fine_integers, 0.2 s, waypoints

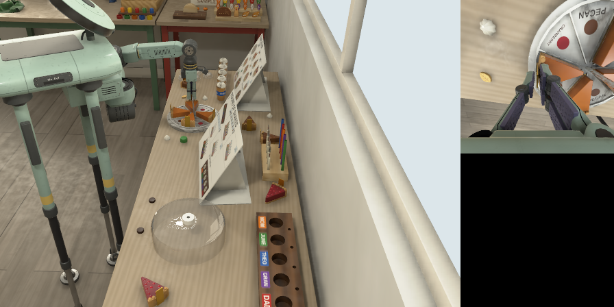R 632 195 77, 0 0 -100, -34 -94 0, 9. Base. Camera -129 -1572 1045, 40 72 -57, 88 -48 2
63225,19462,7711,-30925,5454,14,915,0,0,0

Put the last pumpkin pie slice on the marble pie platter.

63242,19462,7742,-30934,5444,-4,1662,2,-16,-2
